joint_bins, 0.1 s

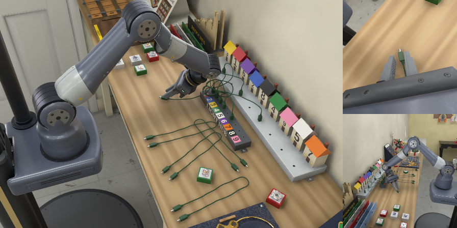R joints -5 58 71 27 87 31, 470 136 885, -55 41 -72, 60 80 0, 22. Torso joints 511. Base. Camera 117 -913 1848, 24 68 -70, 94 -33 0

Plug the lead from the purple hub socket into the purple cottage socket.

128 130 129 129 126 127 51 128 128 128 128
